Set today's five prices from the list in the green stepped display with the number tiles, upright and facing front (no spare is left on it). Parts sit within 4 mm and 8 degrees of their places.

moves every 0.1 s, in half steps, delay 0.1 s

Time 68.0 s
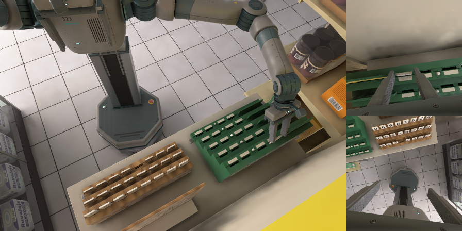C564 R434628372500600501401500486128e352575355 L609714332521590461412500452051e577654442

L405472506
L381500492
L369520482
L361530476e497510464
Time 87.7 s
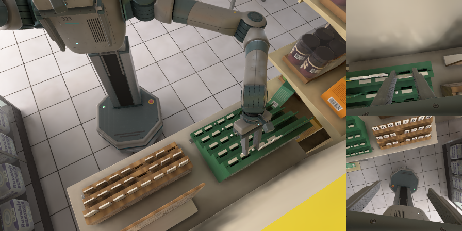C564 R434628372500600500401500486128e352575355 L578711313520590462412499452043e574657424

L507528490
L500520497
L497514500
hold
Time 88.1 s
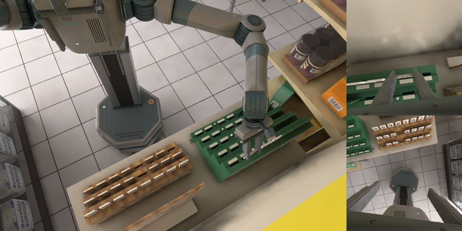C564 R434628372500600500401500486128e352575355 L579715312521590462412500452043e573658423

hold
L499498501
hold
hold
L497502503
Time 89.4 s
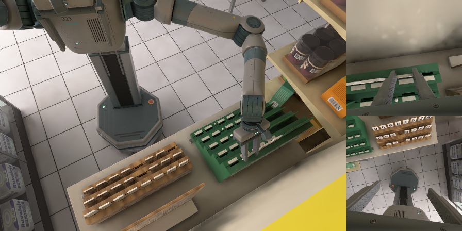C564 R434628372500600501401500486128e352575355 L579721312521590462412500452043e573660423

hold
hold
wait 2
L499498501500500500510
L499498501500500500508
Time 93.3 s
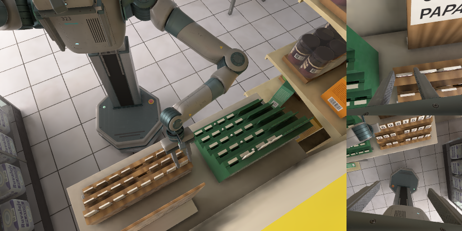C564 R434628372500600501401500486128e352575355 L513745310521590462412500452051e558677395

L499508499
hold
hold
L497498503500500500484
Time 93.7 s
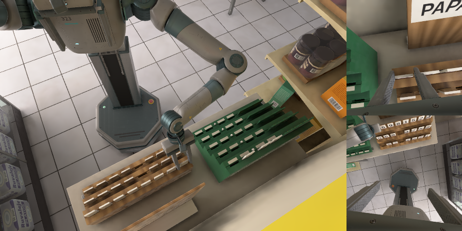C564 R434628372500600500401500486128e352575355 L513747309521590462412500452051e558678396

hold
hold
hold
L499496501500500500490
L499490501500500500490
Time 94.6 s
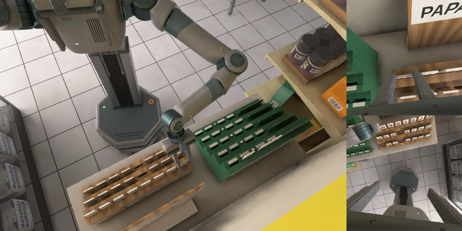C564 R434628372500600501401500486128e352575355 L513743309521590462412500452043e558677395

L498426515
L510416526e519454512
L528412531e526452525
L561418522e535452544
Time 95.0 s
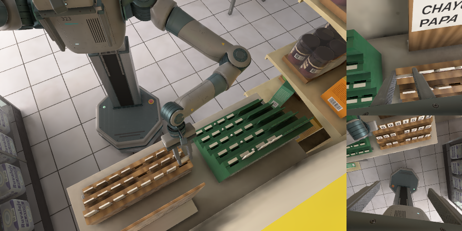C564 R434628372500600501401500486128e352575355 L515730312521590461412499452043e562670398

L589426511e536458554
L608432499e534458555
L616438494
L616438491
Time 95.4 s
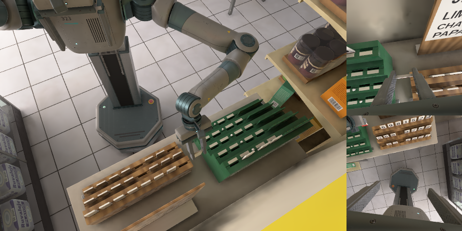C564 R434628372500600500401500486128e352575355 L531719313520590462412499452043e568663407

L618440489
L618440489
L618448487
L606470479
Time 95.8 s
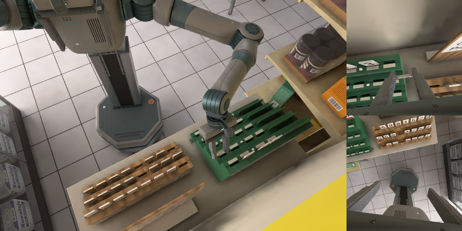C564 R434628372500600500401500486128e352575355 L552710311520590462412499452043e571658414

L589494470
L561516469
L538528473e494508484
L518530484e495508488
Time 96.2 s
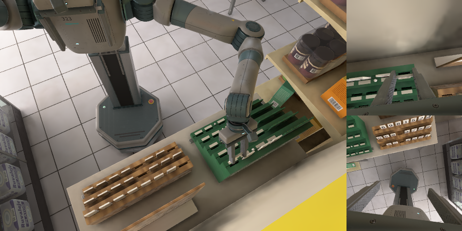C564 R434628372500600500401500486128e352575355 L564711306520590462412499452043e571659414

L507526493e497504494
L501520499e497506494
L500514500
L499506501
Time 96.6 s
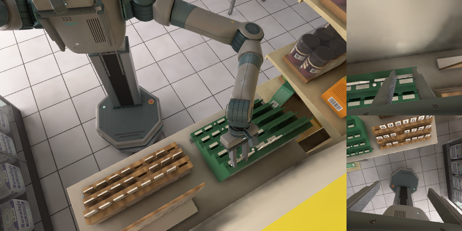C564 R434628372500600500401500486128e352575355 L566715304521590462412500452043e570659413

hold
hold
hold
hold
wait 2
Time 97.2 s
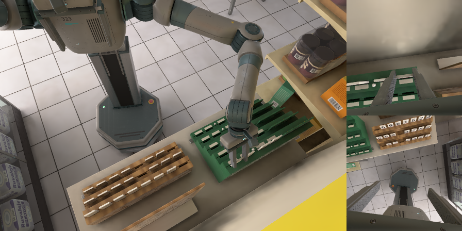C564 R434628372500600501401500486128e352575355 L566716304521590462412500452043e570659413

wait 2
L497502503
L496508504
L496512504
L497514503
L499516501
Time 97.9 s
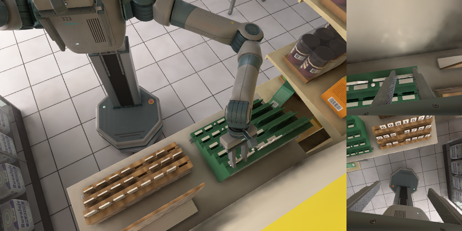C564 R434628372500600501401500486128e352575355 L566718305521590462412500452043e570660414

L499518501
L497518503
L497514503
L497508503
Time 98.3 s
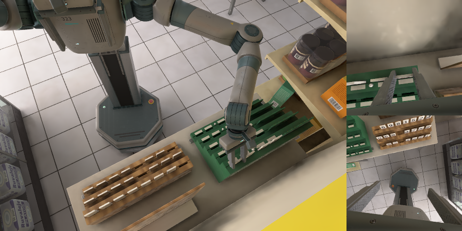C564 R434628372500600501401500486128e352575355 L566721305521590462412500452043e570661414

hold
hold
L497498503500500500510
L497498503500500500508
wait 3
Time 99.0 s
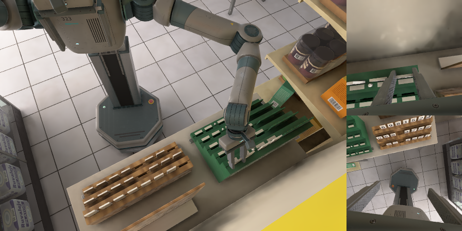C564 R434628372500600500401500486128e352575355 L566722305521590462412500452049e570662414

hold
L499494501
L497484503
L493470507
L487448515
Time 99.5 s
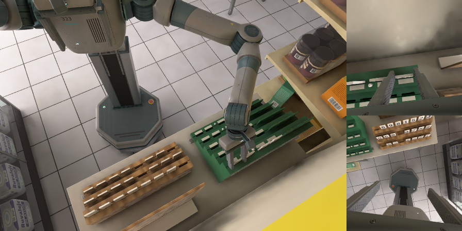C564 R434628372500600501401500486128e352575355 L566721305521590462412500452051e570661414

L477432519
L454436518
L427454510
L398484496
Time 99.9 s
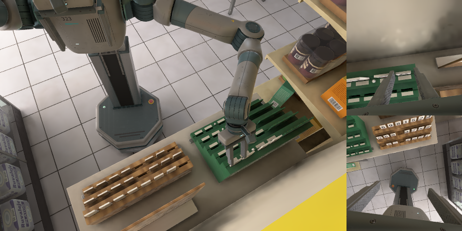C564 R434628372500600500401500486128e352575355 L561711307521590461412500452051e571659414

L379506484e473510435
L368522475e466514425
L365528472
L365528472
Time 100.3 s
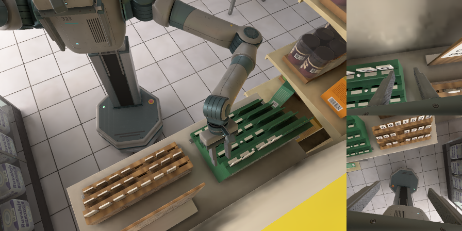C564 R434628371500600501401500486128e352575355 L539713304521590462413500452051e566661403

L364530473
L365530472
L364530473e437524411
L365530472
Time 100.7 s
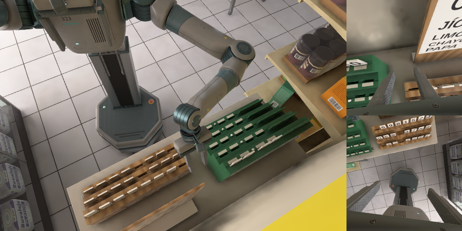C564 R434628372500600500401500486128e352575355 L519718299521590462413500452051e557665389

L365528472
L365528472
L365528472
L365530472e409524421
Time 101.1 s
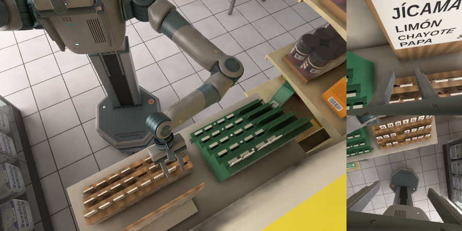C564 R434628372500600501401500486128e352575356 L497723294521590462412500452051e544670374

L365530472
L365530472
L367530470500502500500
L380534469
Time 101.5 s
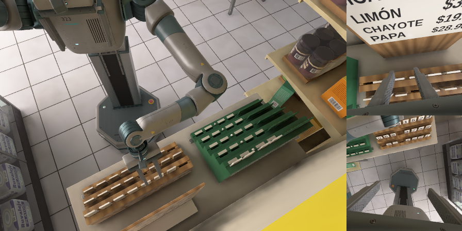C564 R434628372500600500401500486128e352575356 L475729289521590462413500452051e527674362

L398536472
L427536474
L456530481e453516481
L479518486e475506490
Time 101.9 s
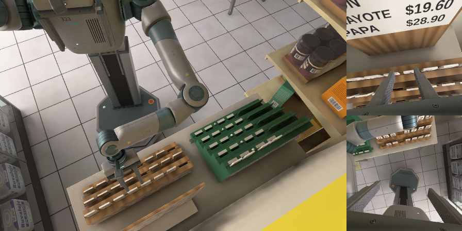C564 R434628372500600501401500486128e352575356 L459735284521590462412500452051e514678356

Le490500495
L497502500
hold
hold
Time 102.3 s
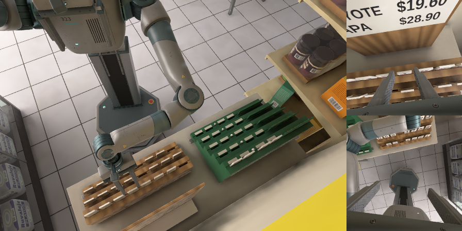C564 R434628372500600501401500486128e352575356 L457737282521590462412500452051e513678356

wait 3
L500498503
hold
hold
L503516497
L506532492
L509546489
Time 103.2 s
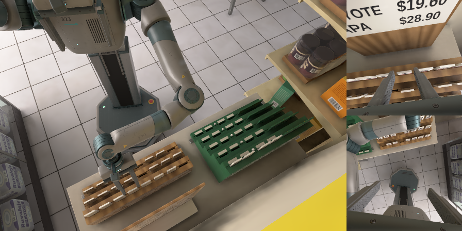C564 R434628372500600500401500486128e352575356 L458739282521590462412500452051e513679356

L508544488
L505536493
L502522496
hold
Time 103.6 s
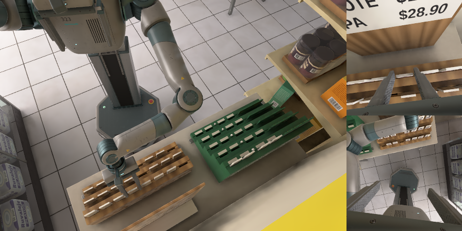C564 R434628372500600501401500486128e352575356 L459746280521590462412500452051e513682357

hold
hold
L499498501500500500484
hold
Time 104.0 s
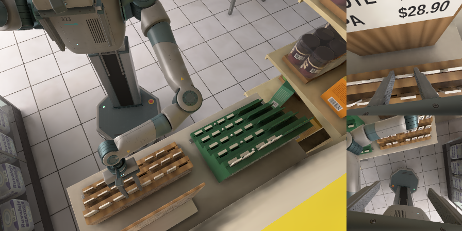C564 R434628372500600500401500486128e352575356 L459747280521590462412500452051e512683357

hold
hold
L499496501500500500490
L500490503500500500490
L500482503
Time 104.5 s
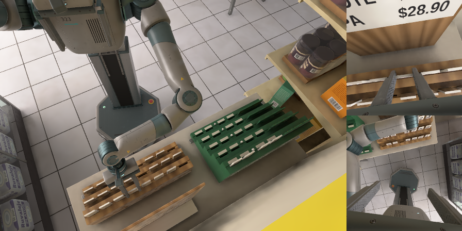C564 R434628372500600501401500486128e352575356 L459747280521590462412500452043e512683357

L500470503
L498458504
L497440511e507466493
L499428525
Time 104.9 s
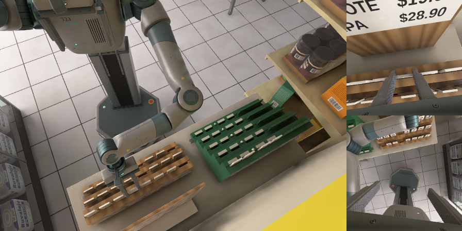C564 R434628372500600501401500486128e352575356 L459741280520590462412500452043e513680356

L515424543
L539432557
L572448564
L602466564
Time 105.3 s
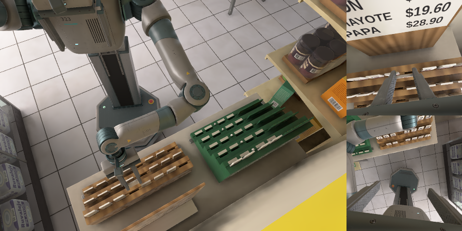C564 R433628372500600501401500486128e352575356 L464729288520590461412500453043e522674359

L620480563e607486570
L629486561e611482580
L629486558
L626486558
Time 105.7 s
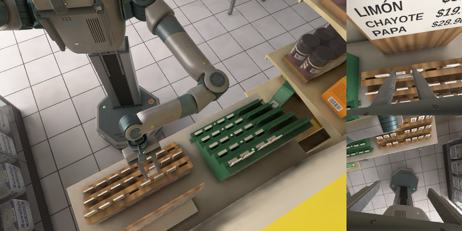C564 R434628372500600501401500486128e352575355 L485727298520590462412500452043e541672372

L626486558
L626488558
L628488559e582480604
L628486559e578476608
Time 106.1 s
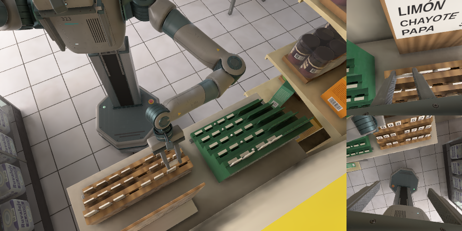C564 R434628372500600501401500486128e352575355 L507725307520590462412500452043e556669389

L626486558e572472611
L626488558e563470610
L626486558
L628486556
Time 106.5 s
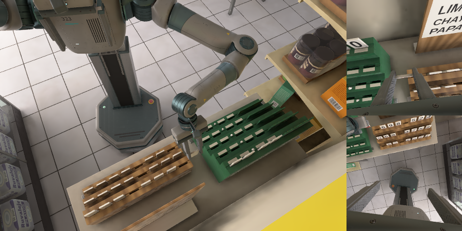C564 R434628372500600501401500486128e352575355 L528723317520590462412500452043e568664408

L626486558
L626486558
L626486558
L628486556
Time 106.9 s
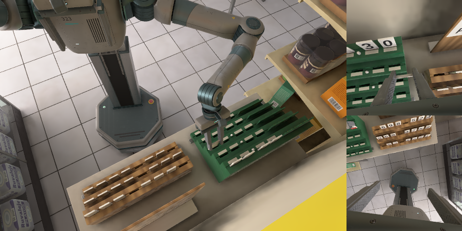C564 R434628372500600501401500486128e352575355 L550721326520590462412500452043e574660427

L626486558
L626486558499498499500
L626486558
L626486558
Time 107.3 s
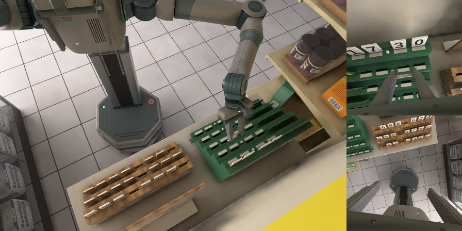C564 R434628372500600501401500486128e352575355 L572719335521590462412500452043e577655444

L628488556
L628490554
L619502538
L604518519
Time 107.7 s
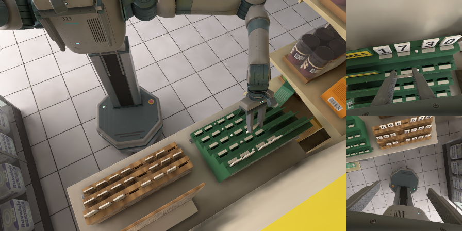C564 R434628372500600500401500486128e352575355 L594718344520590462412500452043e577651454

L574534500
L547540489
L523538490
L510530493
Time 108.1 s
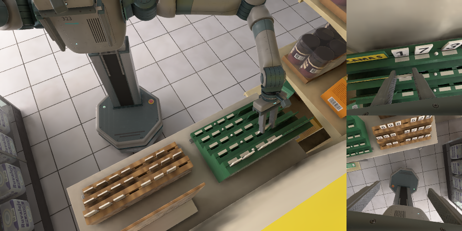C564 R434628371500600501401500486128e352575355 L604725343521590462412500452043e577653452

L504522499
L500514500
hold
hold
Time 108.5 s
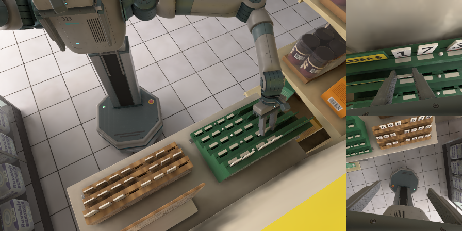C564 R434628372500600500401500486128e352575355 L605728342521590462412500452043e577654451

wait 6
L496496501
hold
hold
L496500501
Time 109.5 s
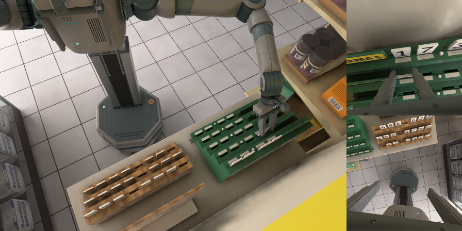C564 R434628372500600501401500486128e352575355 L605729342521590462412500452043e577654451

L496506501
L496512501
L497514503
L497516503
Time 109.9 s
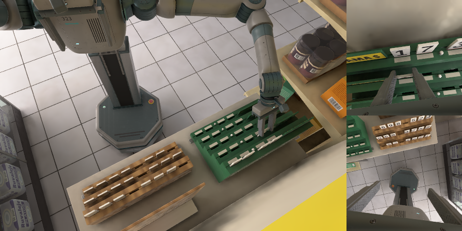C564 R434628372500600500401500486128e352575355 L604731342521590462412500452043e577654451

L497518503
L499516501
L499514501
hold
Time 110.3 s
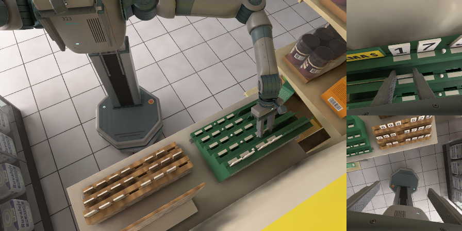C564 R434628372500600501401500486128e352575355 L604734342521590462412500452043e577655450

hold
L497498503
hold
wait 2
L497498503500500500510
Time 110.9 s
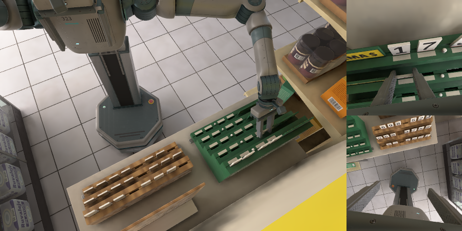C564 R434628372500600500401500486128e352575355 L604734342521590462412500452043e577655450

L497498503500500500508
hold
hold
hold
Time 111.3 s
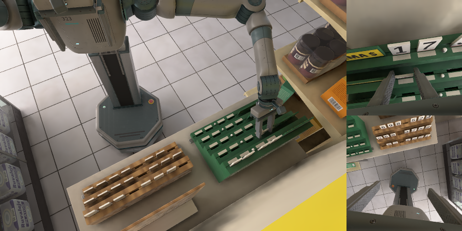C564 R434628372500600501401500486128e352575355 L604735342521590462412500452051e577655450

L496484504
L493470507
L487446512
L477430516
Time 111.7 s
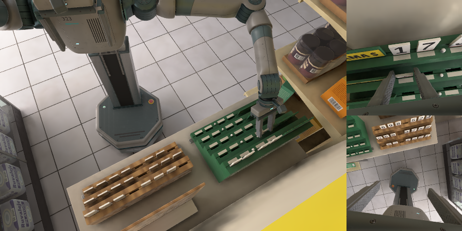C564 R434628372500600501401500486128e352575355 L604731343521590462412500452051e577654452

L451432512
L424446500
L396472479
L380492464
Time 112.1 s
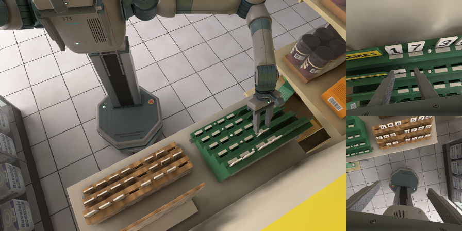C564 R434628372500600500401500486128e352575355 L593722343521590462412500452051e577652454

L369506452e501520439
L366510449e497522426
L365510448e495522418
L365512450
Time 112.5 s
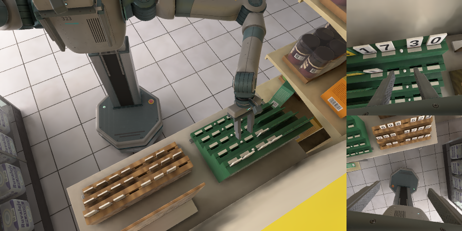C564 R434628371500600501401500486128e352575355 L572723335521590462412500452051e577655443

L365512450
L365512450
L366512449
L366512449
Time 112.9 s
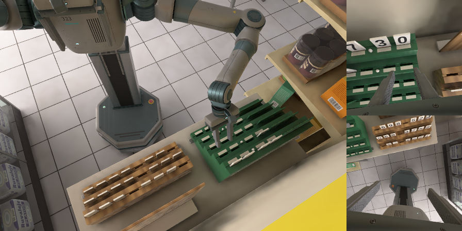C564 R434628372500600500401500486128e352575355 L549726326521590462412500452051e574661427

L366512449
L363512449e455530383
L363512449
L363512449
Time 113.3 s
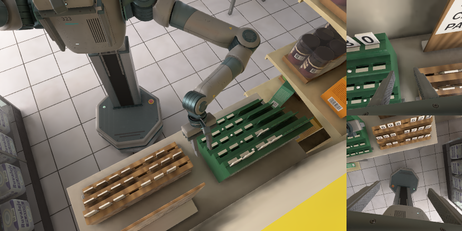C564 R434628372500600500401500486128e352575355 L527728317521590462412500452051e567666408

L366512449
L366512449
L366512449
L368512450e415524396
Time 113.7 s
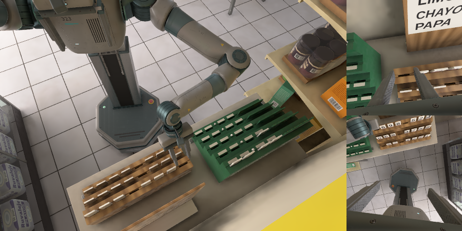C564 R434628372500600500401500486128e352575355 L505731308521590462412500452051e555672388

L379518451
L396522452
L425526460
L453526470
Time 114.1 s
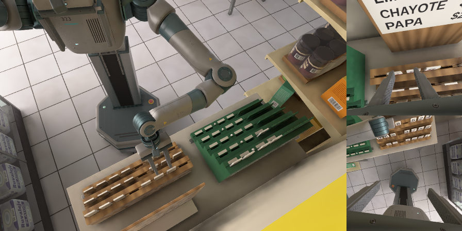C564 R434628372500600500401500486128e352575356 L487735299521590462412500452051e542676374

L477516483
hold
hold
hold
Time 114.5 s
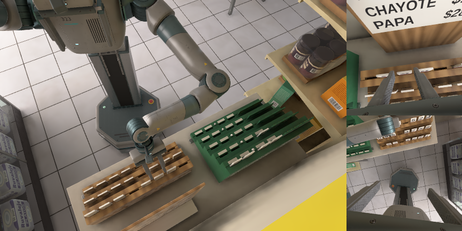C564 R434628372500600500401500486128e352575356 L484737297521590462412500452051e539678372

hold
L502516496
L505534490
L506548489
L505546487
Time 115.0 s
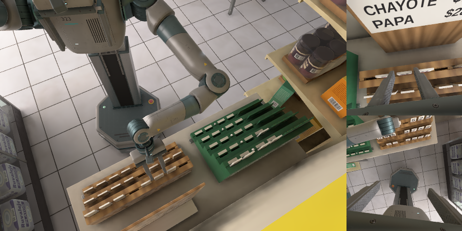C564 R434628372500600500401500486128e352575356 L485741296521590462412500452051e538680373

L503534492
L502522496
hold
hold
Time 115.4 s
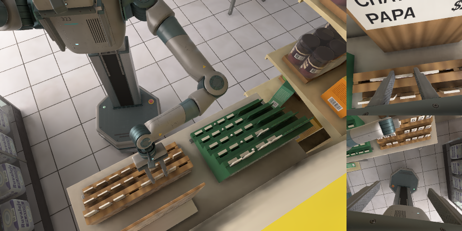C564 R434628372500600501401500486128e352575356 L486747294521590462412500452051e538683373

hold
L499498501500500500484
hold
hold
